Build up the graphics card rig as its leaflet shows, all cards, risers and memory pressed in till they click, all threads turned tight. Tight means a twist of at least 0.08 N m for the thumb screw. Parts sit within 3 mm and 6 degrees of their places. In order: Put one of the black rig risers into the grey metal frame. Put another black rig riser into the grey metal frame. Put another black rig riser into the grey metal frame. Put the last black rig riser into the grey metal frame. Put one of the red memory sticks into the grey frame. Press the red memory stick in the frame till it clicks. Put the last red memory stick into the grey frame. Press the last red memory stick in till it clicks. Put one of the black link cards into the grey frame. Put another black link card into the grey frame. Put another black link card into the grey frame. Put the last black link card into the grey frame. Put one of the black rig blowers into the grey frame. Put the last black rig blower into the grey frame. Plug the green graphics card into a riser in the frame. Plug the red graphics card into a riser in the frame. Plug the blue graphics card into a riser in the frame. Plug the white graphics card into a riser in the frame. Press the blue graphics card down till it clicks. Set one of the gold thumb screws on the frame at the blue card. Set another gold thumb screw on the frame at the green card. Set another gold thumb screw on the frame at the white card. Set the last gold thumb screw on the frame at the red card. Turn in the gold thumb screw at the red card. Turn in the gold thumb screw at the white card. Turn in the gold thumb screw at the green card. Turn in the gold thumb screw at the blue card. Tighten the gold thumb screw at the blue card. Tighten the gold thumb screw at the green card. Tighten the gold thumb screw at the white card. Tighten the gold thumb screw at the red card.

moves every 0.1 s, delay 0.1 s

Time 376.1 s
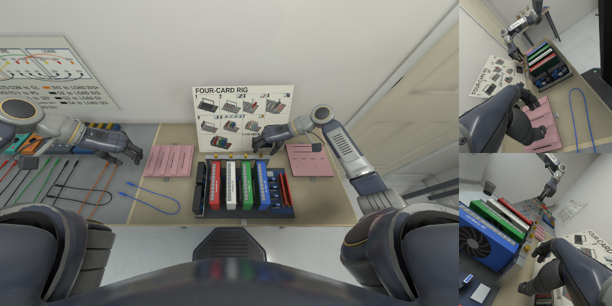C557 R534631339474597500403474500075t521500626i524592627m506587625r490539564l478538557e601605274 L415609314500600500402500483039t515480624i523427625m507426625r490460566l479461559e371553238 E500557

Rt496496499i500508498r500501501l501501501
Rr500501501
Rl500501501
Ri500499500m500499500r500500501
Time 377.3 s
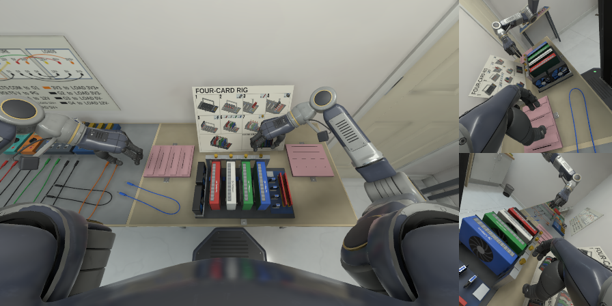C557 R532620335484599501403484483059t515509624i523584625m506583625r490540566l479539560e604597282 L415609314500600500402500483039t515480624i523427625m507426625r490460566l479461559e371553238 E500557

R495501489501485492500t500510500i500488500m500488500e496485518
R495502489501485492500t500509500i500493500m500495500e496486517
R496506491501489494500t500508500i500495500m500495500
R498512495500495497500t500503500i500497500
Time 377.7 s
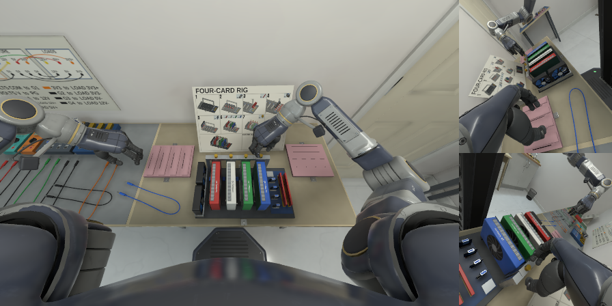C557 R530620330499600500409499458031t515523625i523569625m506569625r490540566l479539560e602590289 L415609314500600500402500483039t515480624i523427625m507426625r490460566l479461559e371553238 E500557

R500511497t500499500i500499500m500499500
R501505498t500504499i500497499m500497499r500500499l500500499
R501501499t500501500i501500500m500499500r501500500l501500500
Rt500505499i500498500m500498500r500500499
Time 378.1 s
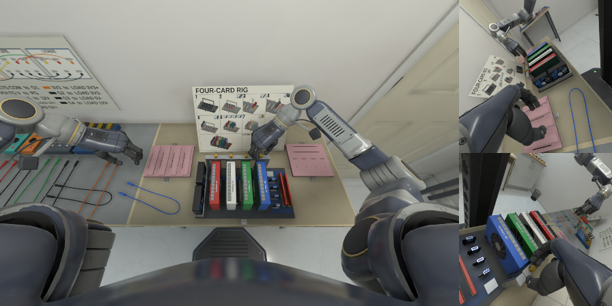C557 R529624329500600500410500456025t515526624i523566625m506566625r490540566l478539559e601591290 L415609314500600500402500483039t515480624i523427625m507426625r490460566l479461559e371553238 E500557

Rt500507498i500497499m500497499r500500497l501501498
Rt500500501i499500500m500501500r499500500l500501500
Rt500502501i500496501m500496501r500500501l500500501
R501498499i500498501m500497501
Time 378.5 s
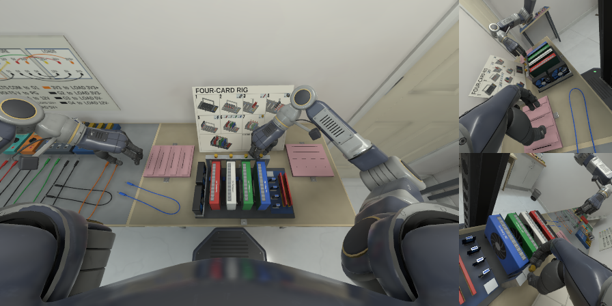C557 R529624329500600500410500456020t515530624i523565625m506565625r490540565l479539558e601591290 L415609314500600500402500483039t515480624i523427625m507426625r490460566l479461559e371553238 E500557

R501498498t500505500i500496500m500495500
Rt500505500i500494500m500494500
Rt500505500m500495500
Rt500505500i500495500m500495500
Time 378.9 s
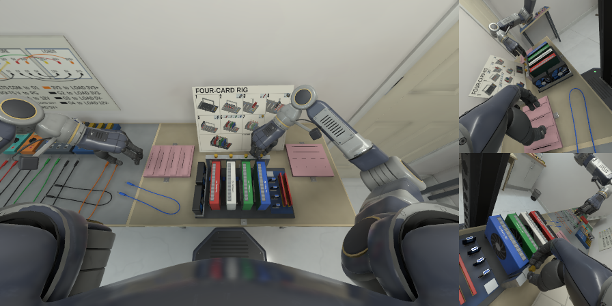C557 R529624329500600500410500456011t515534625i524560626m506559626r490540566l479539560e601591290 L415609314500600500402500483039t515480624i523427625m507426625r490460566l479461559e371553238 E500557

R501500499500501500500t500501499i500498499m500499499
R501500499500508500500t500508497i499495498m500496498r500500499l500500499
R501500499500515500500t501515494i498492497m499493496r500500497l500500497
R501499499500518500500t502520493i498490496m499491496l501500497
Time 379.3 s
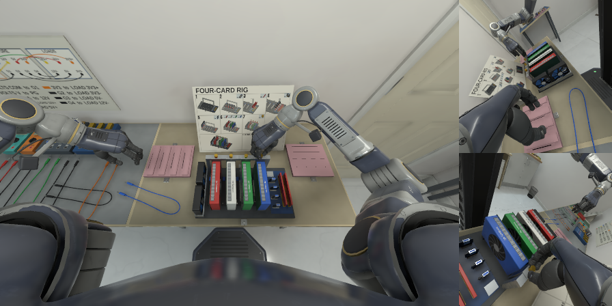C557 R529624329500600500407500464007t515536624i524558625m507557625r490540566l479539559e602592289 L415609314500600500402500483039t515480624i523427625m507426625r490460566l479461559e372553238 E500557

R501499499500518500500t503518493i498490496r500500497e507504486
R500499499501518500500r500500497l501501497
R500499499501518500500
R500499499500518501500r500500497
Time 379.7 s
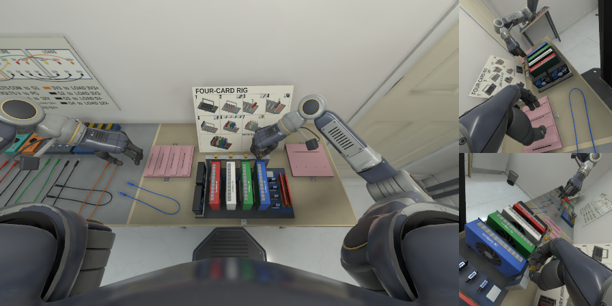C557 R529624329500600500400500491004t513538623i524557625m506555625r490540562l479539556e605595282 L415609314500600500402500483039t515480624i523427625m507426625r490460566l479461559e371553238 E500557

R500499499500518500500t506517494r500500497l500500498
R500499499500518500500e505503488
R500499499500518500500r500501497l500500498
R500499499500518500500
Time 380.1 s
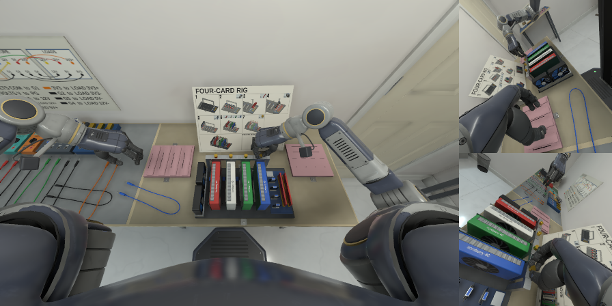C557 R529624329500600500402500519004t512538623i524557625m506555625r491540559l479540553e606598276 L415609314500600500402500483039t515480624i523427625m507426625r490460566l479461559e371553238 E500557

R500499499500518500500
R501499499500518500500t508518493r499501499l500501499
R501499499501518500500
R500499499501519500500
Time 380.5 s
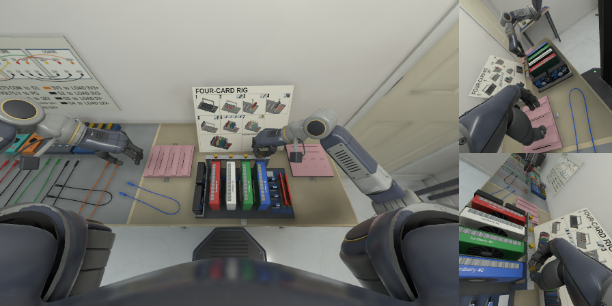C557 R530624329500600500411500545003t511538623i524556625m506555625r490541557l479540552e607600271 L415609314500600500402500483039t515480624i523427625m507426625r490460566l479461559e371553238 E500557

R500499499500519500500t510516494i497490497r500502499l500501499e499504496
R500499499500518500500
R500499499500518500500t512517494
R501499499500518500500
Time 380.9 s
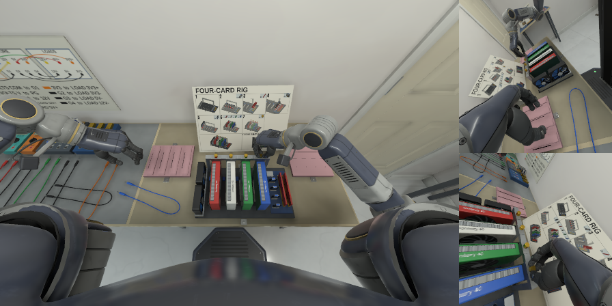C557 R529624329500600500427500568002t510538623i524556625m506555625r490543556l478542551e606603268 L415609314500600500402500483039t515480624i523427625m507426625r490460566l479461559e371553239 E500557

R501499499500518500500
R501499499500519500500
R501499499500519500500t514517493i497490495
R501499499500518499500e493503508
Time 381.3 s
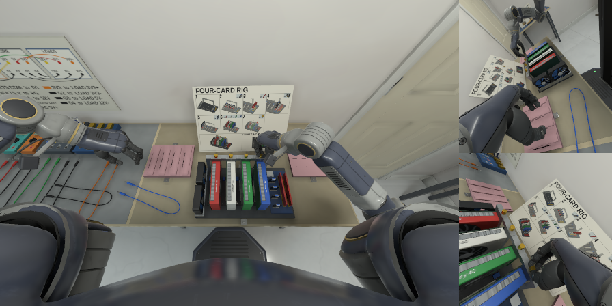C557 R530624329499600500448499586002t510539623i524556625m506556625r490543556l478542551e603606268 L415609314500600500402500483039t515480624i523427625m507426625r490460566l479461559e371553239 E500557

R501499499500516499500
R500499499500510500500m500497498
hold
hold
